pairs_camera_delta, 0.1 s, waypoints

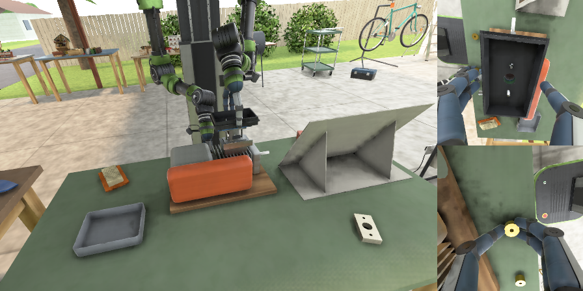R -42 32 945, 5 85 53, -12 -52 84, 14, tips 0 -15 145, 12 15 146, -12 16 146. L 50 -100 710, 6 86 51, 21 49 -84, 103, tips 0 61 146, 12 -60 147, -12 -60 147. Base. Camera 532, -6 -85 -52

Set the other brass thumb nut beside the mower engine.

R: position x=+0 y=+0 z=+0 rotation rx=-0.1 ry=+0.0 rz=-0.1 grip=-14 thumb thumb_x=+0 thumb_y=+14 thumb_z=-6 index index_x=+0 index_y=-11 index_z=-4 middle middle_x=+0 middle_y=-11 middle_z=-4 | L: position x=-1 y=+3 z=+2 rotation rx=-0.1 ry=+0.0 rz=+0.0 grip=+1 thumb thumb_x=+0 thumb_y=+0 thumb_z=+0 index index_x=+0 index_y=+0 index_z=+0 middle middle_x=+0 middle_y=+0 middle_z=+0 | base forward=+0 left=+0 turn_left=+0.0
